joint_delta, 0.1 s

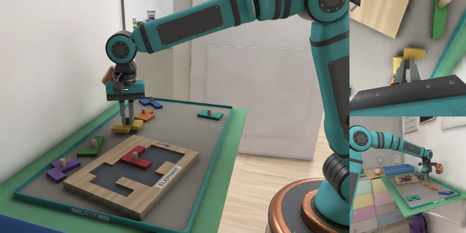R joints -5 16 92 0 71 80, 803 67 44, 1 0 -100, 97 26 1, 11. Camera 579 888 416, 8 -91 -40, -100 -9 0

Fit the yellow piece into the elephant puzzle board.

R489493472501535415489
